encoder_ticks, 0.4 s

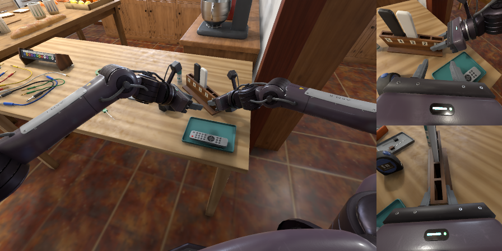R joints 74 76 -86 106 -27 -16 -86, 622 -316 856, 76 19 -62, 24 -97 0, 30. L joints 78 11 -75 77 -48 -2 -107, 567 -202 925, 21 -77 -60, -97 -26 0, 55. Torso joints 608. Camera 130 -28 1318, 63 -22 -74, -33 -95 0
2884,2915,1075,3254,1736,1865,1067,30,2940,2171,1197,2926,1503,2028,833,55,608

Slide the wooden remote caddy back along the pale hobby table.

2891,2853,1091,3137,1718,1850,1088,0,2940,2172,1198,2928,1503,2027,833,55,609
